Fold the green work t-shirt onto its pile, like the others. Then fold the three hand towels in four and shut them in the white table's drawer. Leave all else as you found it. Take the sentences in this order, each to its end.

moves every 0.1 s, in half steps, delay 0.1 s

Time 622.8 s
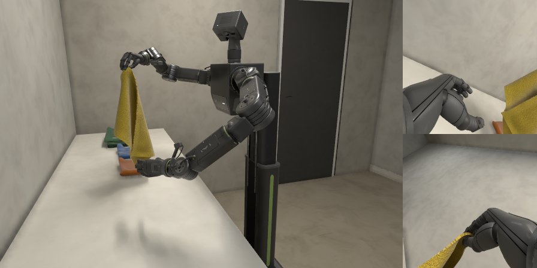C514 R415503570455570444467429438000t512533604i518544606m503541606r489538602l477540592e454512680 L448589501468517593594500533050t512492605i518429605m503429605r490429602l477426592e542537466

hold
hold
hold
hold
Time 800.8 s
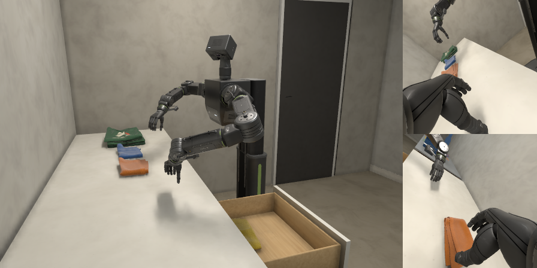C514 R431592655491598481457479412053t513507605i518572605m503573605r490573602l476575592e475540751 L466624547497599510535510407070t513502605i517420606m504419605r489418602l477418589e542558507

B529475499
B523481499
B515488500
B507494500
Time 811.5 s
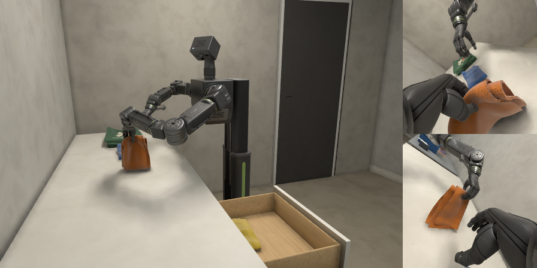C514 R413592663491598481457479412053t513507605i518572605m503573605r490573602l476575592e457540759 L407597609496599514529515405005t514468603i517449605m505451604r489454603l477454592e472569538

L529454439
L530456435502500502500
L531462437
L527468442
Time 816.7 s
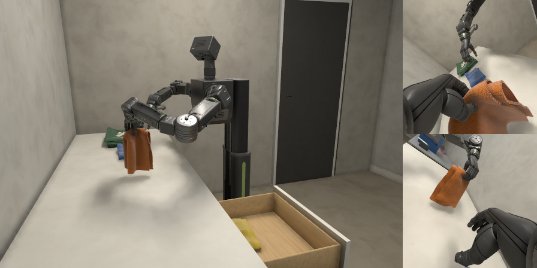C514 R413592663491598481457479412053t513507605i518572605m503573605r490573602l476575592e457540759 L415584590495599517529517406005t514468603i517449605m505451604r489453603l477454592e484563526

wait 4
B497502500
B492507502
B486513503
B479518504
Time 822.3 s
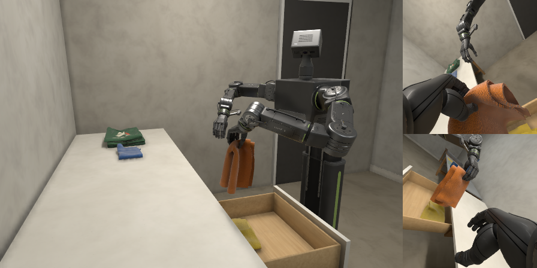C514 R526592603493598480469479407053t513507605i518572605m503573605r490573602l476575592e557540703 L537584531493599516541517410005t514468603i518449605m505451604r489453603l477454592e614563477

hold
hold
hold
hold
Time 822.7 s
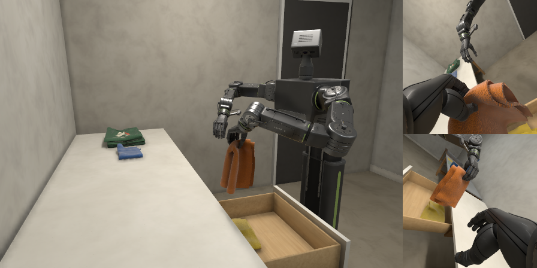C514 R526592603493598480469479407053t513507605i518572605m503573605r490573602l476575592e557540703 L537584531493599516541517410005t514468603i518449605m505451604r489453603l477454592e614563477

hold
hold
hold
hold
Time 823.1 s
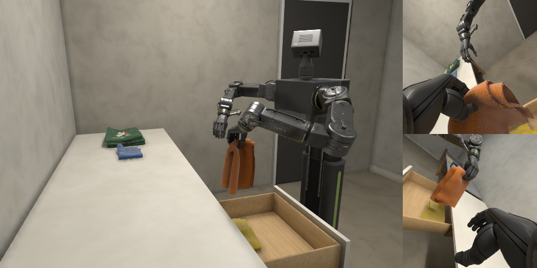C514 R526592603493598480469479407053t513507605i518572605m503573605r490573602l476575592e557540703 L537584531493599516541517410005t514468603i518449605m505451604r489453603l477454592e614563477

hold
hold
hold
hold
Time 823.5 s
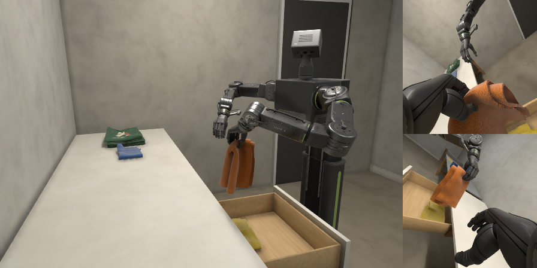C514 R526592603493598480469479407053t513507605i518572605m503573605r490573602l476575592e557540703 L537584531493599516541517410005t514468603i518449605m505451604r489453603l477454592e614563477

hold
hold
hold
hold
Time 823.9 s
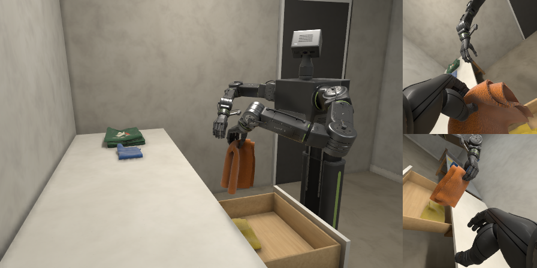C514 R526592603493598480469479407053t513507605i518572605m503573605r490573602l476575592e557540703 L537584531493599516541517410005t514468603i518449605m505451604r489453603l477454592e614563477

hold
hold
hold
hold
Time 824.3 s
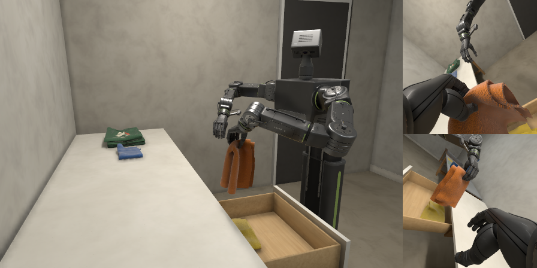C514 R526592603493598480469479407053t513507605i518572605m503573605r490573602l476575592e557540703 L537584531493599516541517410005t514468603i518449605m505451604r489453603l477454592e614563477

hold
hold
hold
hold
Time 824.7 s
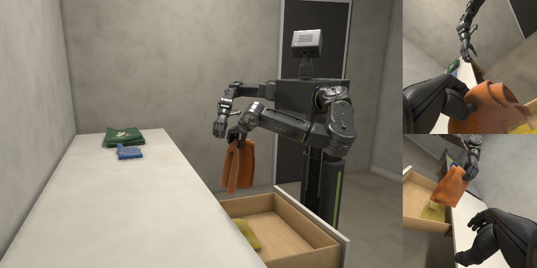C514 R526592603493598480469479407053t513507605i518572605m503573605r490573602l476575592e557540703 L537584531493599516541517410005t514468603i518449605m505451604r489453603l477454592e614563477

hold
hold
hold
hold
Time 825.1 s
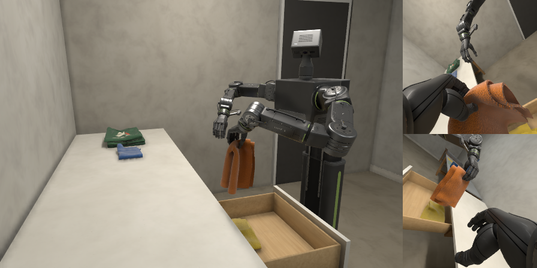C514 R526592603493598480469479407053t513507605i518572605m503573605r490573602l476575592e557540703 L537584531493599516541517410005t514468603i518449605m505451604r489453603l477454592e614563477

L509500502
L518504507500502500500
L527508511502504502500
L536512516
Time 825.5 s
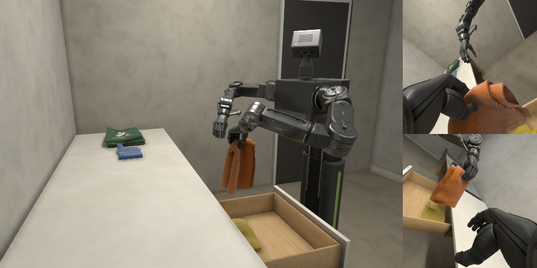C514 R526592603493598480469479407053t513507605i518572605m503573605r490573602l476575592e557540703 L539585532493598516540517410005t514468603i518449605m505451604r489453603l477454592e615564476

L545516520504506501500
L551522523504506501500
L554526524504508501500
L554530524507508503500
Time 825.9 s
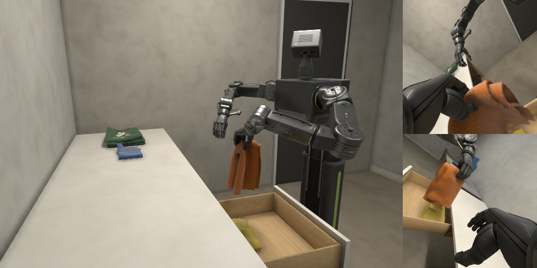C514 R526592603493598480469479407053t513507605i518572605m503573605r490573602l476575592e557540703 L545587534493598518538519409005t514468603i517449605m505451605r489453603l477454592e620565475

L552534525507508503500
L549536523506508501500
L545538522504508501500
L543540522504506501500i499524489
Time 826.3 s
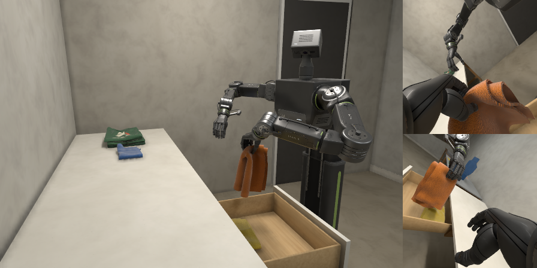C514 R526592603493598480469479407053t513507605i518572605m503573605r490573602l476575592e557540703 L554593539492597522533523408005t514467603i517449605m505451605r489453603l477454592e627568474

L543544522506504501500
L543548522507504503500
L541552521507504503500t505464477
L538556519507504503500
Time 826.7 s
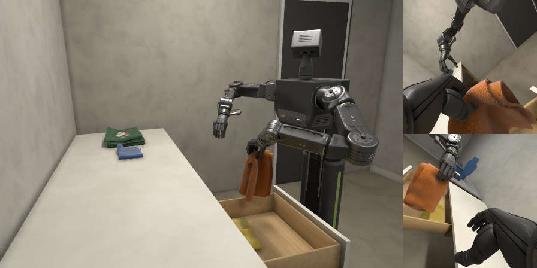C514 R526592603493598480469479407053t513507605i518572605m503573605r490573602l476575592e557540703 L561601543492596525530526408005t514467603i517448605m505451605r489453603l477454592e633571475

L532558516506504501500
L525560514506504501500
L518562507504502501500e516518507
L511564504504500501500e512518510
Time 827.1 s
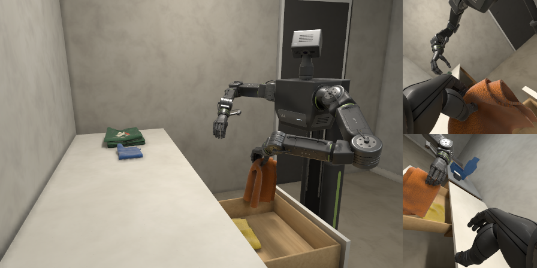C514 R526592603493598480469479407053t513507605i518572605m503573605r490573602l476575592e557540703 L565611545492595529528530409005t514467603i517448606m505451605r489453603l477454592e638574476

L506566499504500501500e508520511
L504566497504500501500
L505562493504500501500
L506554489
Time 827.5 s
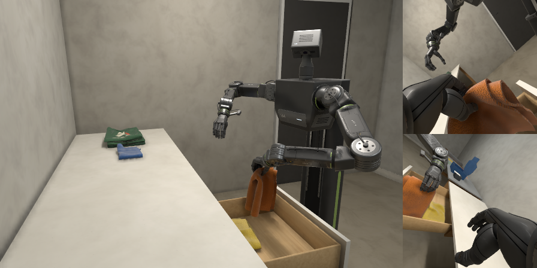C514 R526592603493598480469479407053t513507605i518572605m503573605r490573602l476575592e557540703 L566622545491594532527533410005t514467603i517448606m505451605r489453603l477454592e639578477

L511546471502500502500
L516538456
L518534446
L520534443
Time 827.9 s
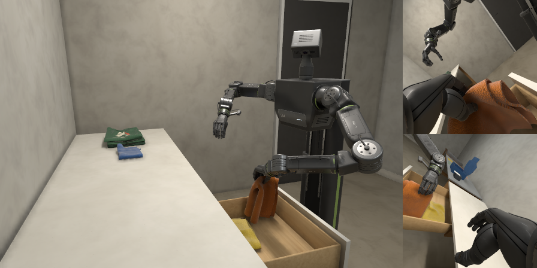C514 R526592603493598480469479407053t513507605i518572605m503573605r490573602l476575592e557540703 L568630541491594533527534410005t514467603i517448606m505451605r489453603l477454592e642580479

L518538448
L517540450
L515542452498500500500
L516544454
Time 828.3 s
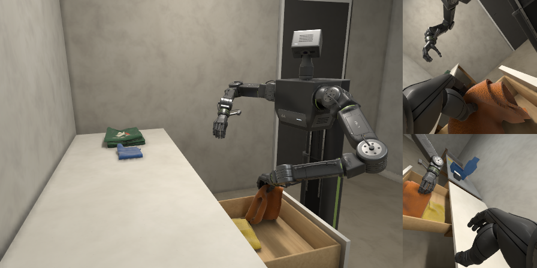C514 R526592603493598480469479407053t513507605i518572605m503573605r490573602l476575592e557540703 L570636532490594533527535410005t514467603i517448606m505451605r489453603l477454592e646580479

L516546456
L516546456
L516546456498500498500
L516546456497500496500
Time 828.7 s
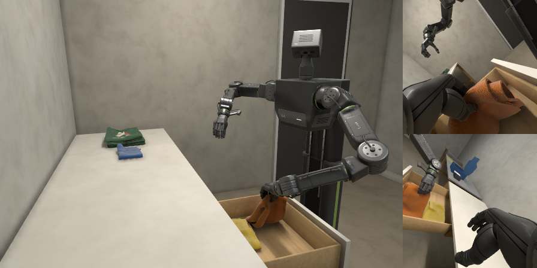C514 R526592603493598480469479407053t513507605i518572605m503573605r490573602l476575592e557540703 L572644524490594533527534410005t514467603i517448606m505451605r489453603l477454592e647581480

L514546459495500495500
L514546459
L514548459495502495500
L514548459495502495500e483510505
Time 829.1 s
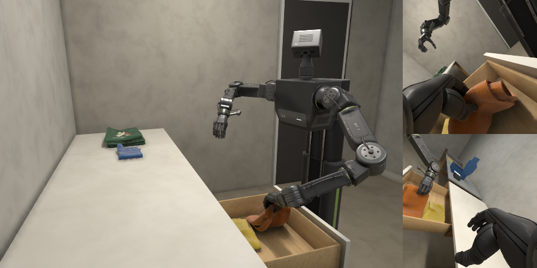C514 R526592603493598480469479407053t513507605i518572605m503573605r490573602l476575592e557540703 L575652517493595531527532409005t514467603i517448606m505451605r489453603l477454592e647583481

L512546459495502495500
L512546459493500495500
L514546459493500495500
L515546460493500495500
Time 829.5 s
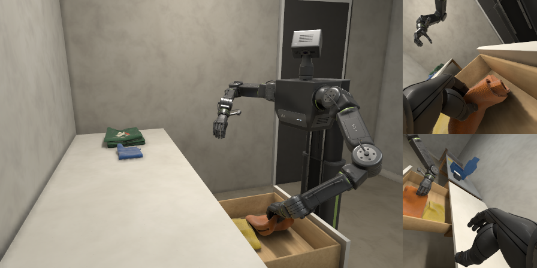C514 R526592603493598480469479407053t513507605i518572605m503573605r490573602l476575592e557540703 L577660510496596529528529408005t514467603i517448606m505451605r489454603l477454592e644585482

L514540465
L510534469495500497500
L508528476
L507520482496500499500
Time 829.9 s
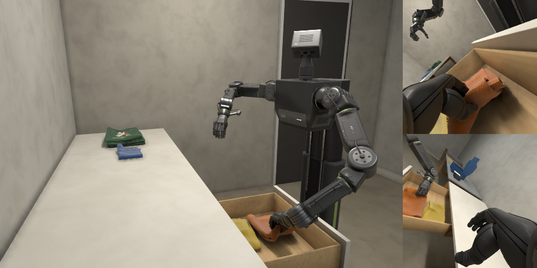C514 R526592603493598480469479407053t513507605i518572605m503573605r490573602l476575592e557540703 L579667504498596526528526408005t514467603i517448606m505451605r489453603l477454592e641588484

L504512491496500499500
Ll500501500
hold
hold
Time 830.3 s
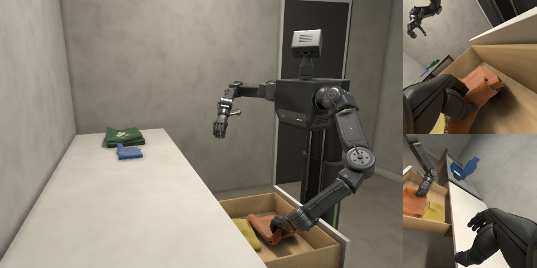C514 R526592603493598480469479407053t513507605i518572605m503573605r490573602l476575592e557540703 L579669502498597525528524407005t514467603i517449606m505451605r489454603l477455592e640589485

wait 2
L502510498496500501500
L503520495494500501500t504466480i499523490
L503522495492500502500t503472486i499519493m499508497
L503516495492500502500t502474487i499517493m499507497
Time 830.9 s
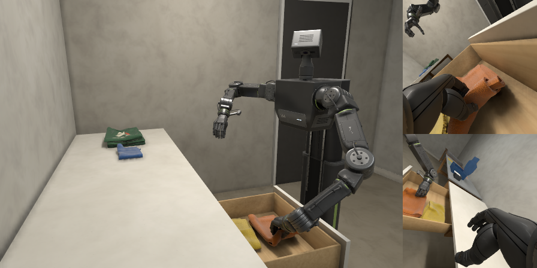C514 R526592603493598480469479407053t513507605i518572605m503573605r490573602l476575592e557540703 L579671501498597523528522407005t514468604i518449606m505451605r489454603l477455592e640589485

Lt501481492i500513495m499505498r500501499l500498500
L502504500494500501500t501493498i502507498m500501500r500498500l500495500
L502502500t500506500i502497499m500494500r501492499l500490500
L502502500494500499500t499503500i501500500m500498500r501496499l500494500
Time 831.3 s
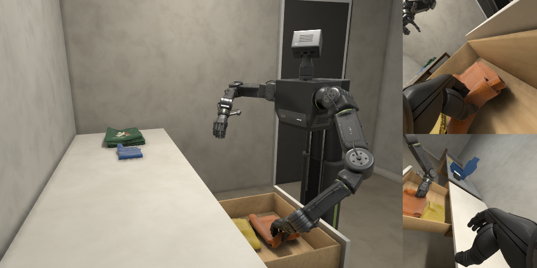C514 R526592603493598480469479407053t513507605i518572605m503573605r490573602l476575592e557540703 L579673501497598519528519406008t514470605i516449606m503451605r489452603l477452592e640589486

L502502500t499508500i502495500m500493500r501491499l500491500
L502502500494500499500t499504500i501498500m501496500r500497500l500496500
Lt499509499i501492499m501490500r500493500l500492500
L502500500496500501500t499502500i500497500m500498500r500499500l500498500
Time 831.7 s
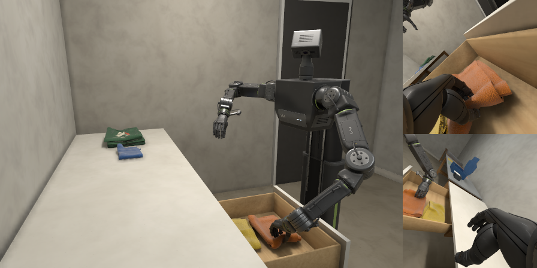C514 R526592603493598480469479407053t513507605i518572605m503573605r490573602l476575592e557540703 L580674501498599516528516405020t513478605i518445605m504444605r490444602l477443592e640589485

L502500500496500501500t500505500i500493500m500495500r500494500l500494500
L502500498494500501500t500502500i499497500
Lt500507500i500492500m500492500r500491500l500491500
L502500500494500499500t500502500i500499500m500498500r500498500l500498500
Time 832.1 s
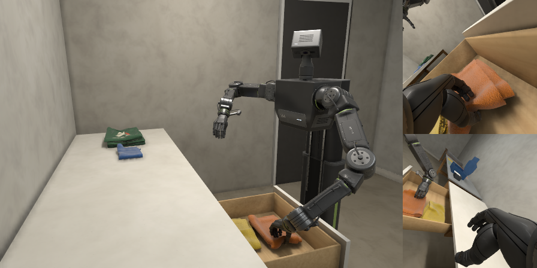C514 R526592603493598480469479407053t513507605i518572605m503573605r490573602l476575592e557540703 L580674500497599514528514405031t513483604i518439605m504439605r490439602l477437592e641589485

Lt500506500i500494500m500494500r500494500l500494500
L500500502496500499500t500502500i500498500m500498500r500498500l500498500
L502500500496500501500t500507500i500493500m500493500r500492500l500493500
L502500500496500501500t500502500i500498500m500498500r500498500l500499500
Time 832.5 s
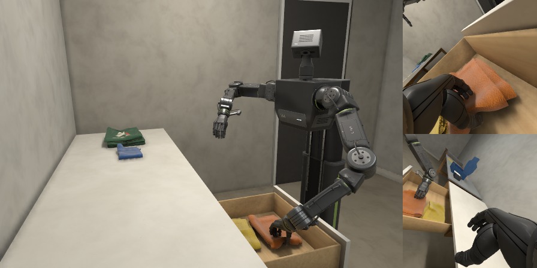C514 R526592603493598480469479407053t513507605i518572605m503573605r490573602l476575592e557540703 L580674500498599511528511405041t512488604i518434605m504434605r490433602l477431592e641588485

L502500500494500501500t500507500i500494500m500494500r500494500l500494499
Lt500502500i500498500m500498500r500499500l500499500
L500498502496500499500t500507500i500493500m500493500r500493500l501496499
L502500502496498499500t500510500i500489500m500489500r500489500l500493498
